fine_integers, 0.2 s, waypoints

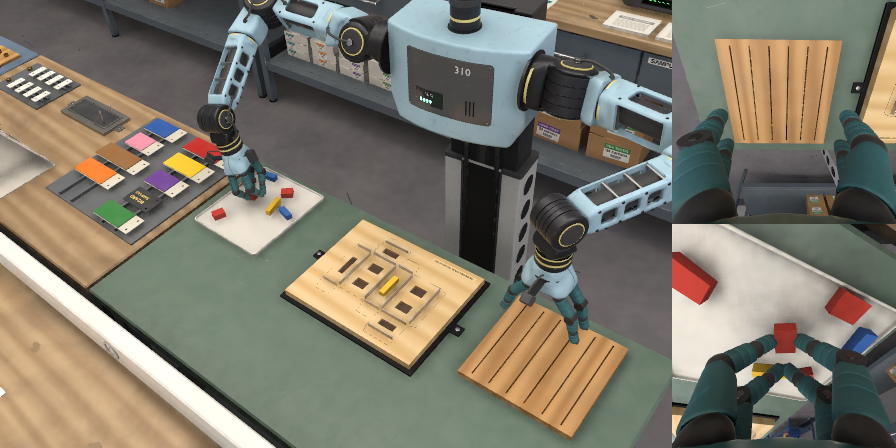R 319 -432 35, -8 24 -97, -95 -30 0, 15, tips 18 -14 129, 19 17 130, -19 4 130, -19 -5 130. L 414 355 152, 0 0 -100, -8 -100 0, 112, tips 18 66 131, 19 -66 131, -19 -66 131, -19 66 131. Base. Camera 1202 594 1124, -55 -48 -68, -58 81 -10
31902,-43171,3470,-23970,17608,3173,1530,1821,-1413,12949,1857,1736,13039,-1857,425,13015,-1857,-532,12993,41413,35487,15239,31346,-1258,-56,11170,1820,6580,13117,1857,-6606,13087,-1857,-6610,13116,-1857,6625,13094,0,0,0

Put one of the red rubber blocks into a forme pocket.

32117,-42268,5513,-23886,17709,3178,42,1829,653,11884,1857,-1756,11038,-1857,-2605,10707,-1857,2528,10780,41389,35514,15239,31338,-1259,-53,11170,1824,6576,13121,1857,-6640,13074,-1857,-6521,13147,-1857,6541,13128,-2,0,0
